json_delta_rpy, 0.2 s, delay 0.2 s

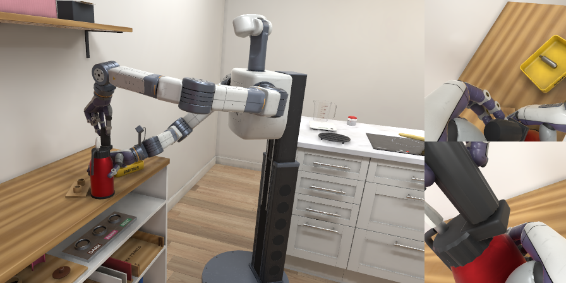R 671 154 88, 51 77 -39, 83 -55 1, 70, tips 15 5 124, 21 89 125, 4 91 125, -12 92 122, -27 89 109. L 652 115 229, -10 18 -98, -50 84 21, 26, tips 17 -27 124, 25 -69 125, 5 -68 125, -10 -41 57, -22 -41 51. Base. Camera 567 1256 546, -25 -92 -29, -97 25 6

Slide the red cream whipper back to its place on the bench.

{"right": {"grip": 0.57}, "left": {"position": {"x": -0.9, "y": -0.4, "z": -0.1}, "rotation": {"roll": 0.0, "pitch": 0.3, "yaw": -17.5}, "grip": 0.11}}
